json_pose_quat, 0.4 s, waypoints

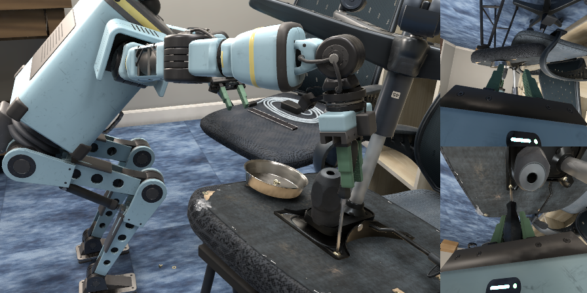R 415 -848 806, 8 -28 -96, 82 56 -10, 26. L 419 -226 705, 4 -86 -50, 100 5 0, 40. Camera -22 -1484 1227, 27 86 -44, 96 -29 1
{"right": {"position": [0.415, -0.848, 0.806], "rotation": [0.101, 0.455, 0.878, -0.110], "gripper": 0.026}, "left": {"position": [0.419, -0.226, 0.705], "rotation": [0.362, 0.598, 0.627, -0.343], "gripper": 0.040}}

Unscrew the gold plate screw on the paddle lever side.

{"right": {"position": [0.414, -0.849, 0.803], "gripper": 0.000}, "left": {"rotation": [0.363, 0.598, 0.627, -0.344]}}
